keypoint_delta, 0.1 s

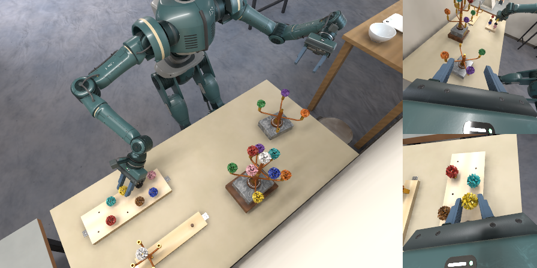R -321 872 297, -44 72 -54, -77 1 63, 36. L 411 674 747, -56 49 -67, -77 -1 64, 70. Base. Camera 945, -2 85 53, 100 3 0

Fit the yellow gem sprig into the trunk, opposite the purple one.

R514474509499500505515500485 L500500500
